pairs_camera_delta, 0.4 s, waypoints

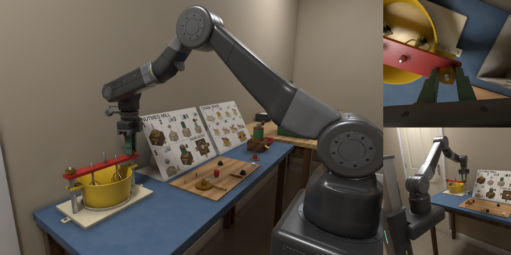R -229 88 889, 0 98 21, 22 -20 95, 25. Base. Camera 434, 0 -98 -21

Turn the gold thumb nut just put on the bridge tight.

position x=+0 y=+0 z=+1 rotation rx=+0.2 ry=+0.2 rz=+0.1 grip=+15 | base forward=+0 left=+0 turn_left=+0.0
